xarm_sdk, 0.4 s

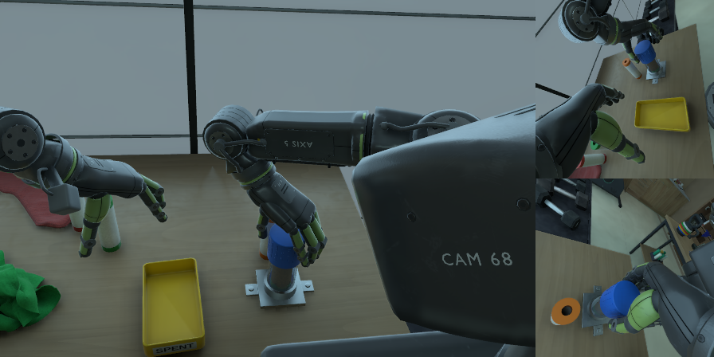R 434 41 134, 0 0 -100, -50 -87 0, 72, tips 15 4 125, 21 90 126, 4 91 126, -13 91 122, -28 93 108. L 403 295 205, 0 0 -100, -57 82 0, 96, tips 15 12 123, 21 -106 124, 4 -106 125, -13 -107 122, -28 -104 102. Base. Camera -54 178 671, 77 -15 -63, -13 -99 8
right.set_servo_cartesian([434.4, 40.6, 133.9, -179.9, -0.2, -29.7])
right.set_gripper_position(640)
right.move_thumb(15.3, 3.5, 124.6)
right.move_index(20.7, 90.4, 125.6)
right.move_middle(4.5, 91.2, 125.6)
right.move_ring(-12.6, 91.2, 121.9)
right.move_little(-27.9, 92.6, 108.0)
left.set_servo_cartesian([403.0, 294.5, 205.5, -179.8, 0.2, -145.2])
left.set_gripper_position(850)
left.move_thumb(15.1, 12.0, 123.1)
left.move_index(21.1, -105.7, 124.2)
left.move_middle(4.0, -106.2, 125.3)
left.move_ring(-12.5, -106.9, 121.5)
left.move_little(-28.1, -104.4, 102.2)
base.move(0.0, 0.0, 0.0)

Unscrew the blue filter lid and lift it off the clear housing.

right.set_servo_cartesian([433.3, 39.4, 133.2, -180.0, 0.1, -78.9])
right.move_thumb(15.0, 2.9, 124.7)
right.move_index(20.7, 90.2, 125.6)
right.move_ring(-12.5, 91.4, 121.9)
right.move_little(-27.8, 92.7, 108.1)
left.set_servo_cartesian([403.3, 294.4, 205.7, -179.9, 0.2, -145.2])
base.move(0.0, 0.2, 0.0)
